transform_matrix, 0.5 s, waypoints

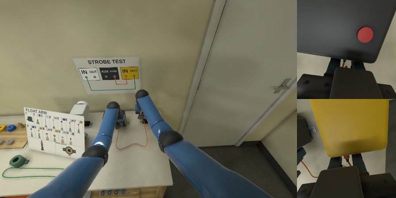R 695 4 147, 13 0 -99, 0 -100 0, 26. L 693 183 65, 14 0 -99, 0 -100 0, 27. Base. Camera 114 -4 841, 74 -4 -67, -5 -100 0
right matrix: 0.991 0.002 0.132 0.695 0.002 -1.000 0.002 0.004 0.132 -0.002 -0.991 0.147; gripper: 0.026
left matrix: 0.990 0.001 0.140 0.693 0.000 -1.000 0.003 0.183 0.140 -0.003 -0.990 0.065; gripper: 0.027
base: 0.000 0.000 0.000

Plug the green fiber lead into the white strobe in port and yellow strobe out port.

right matrix: 0.990 0.001 0.141 0.693 0.001 -1.000 -0.001 0.005 0.141 0.001 -0.990 0.156
left matrix: 0.989 0.006 0.149 0.691 0.005 -1.000 0.004 0.184 0.149 -0.003 -0.989 0.074
base: 0.000 -0.001 0.000
